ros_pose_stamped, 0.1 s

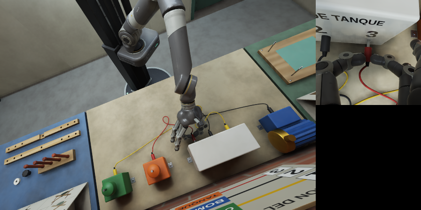R 666 -380 46, 38 -47 -80, -64 -76 14, 8, tips 0 -18 158, 30 95 176, 0 14 161, -30 95 177. Base. Camera 687 -518 761, -33 26 -91, 85 50 -16
pose: {position: {x: 0.6660, y: -0.3798, z: 0.0463}, orientation: {x: 0.898, y: -0.306, z: 0.269, w: 0.168}}
gripper: {position: 0.0081}
thumb: {thumb_x: 0.0000, thumb_y: -0.0177, thumb_z: 0.1580}
index: {index_x: 0.0303, index_y: 0.0947, index_z: 0.1759}
middle: {middle_x: 0.0000, middle_y: 0.0137, middle_z: 0.1606}
ring: {ring_x: -0.0303, ring_y: 0.0946, ring_z: 0.1766}
base: {forward: 0.0000, left: 0.0000, turn_left: 0.000}

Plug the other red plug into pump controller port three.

pose: {position: {x: 0.6732, y: -0.3857, z: 0.0472}, orientation: {x: 0.897, y: -0.305, z: 0.271, w: 0.168}}
gripper: {position: 0.0000}
thumb: {thumb_x: 0.0000, thumb_y: -0.0067, thumb_z: 0.1520}
middle: {middle_x: 0.0000, middle_y: -0.0052, middle_z: 0.1496}
ring: {ring_x: -0.0303, ring_y: 0.0945, ring_z: 0.1767}
base: {forward: 0.0001, left: 0.0000, turn_left: 0.000}
